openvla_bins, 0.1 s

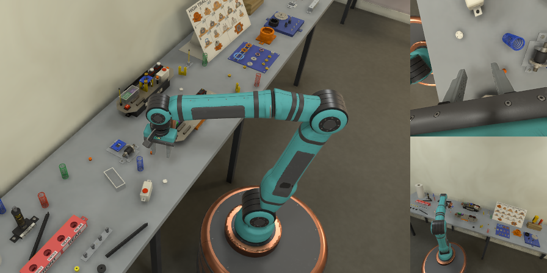R -163 59 1539, -5 67 74, -97 -21 12, 45. Camera 2125, 6 -68 -73

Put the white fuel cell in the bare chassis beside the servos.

122 140 116 128 127 127 104
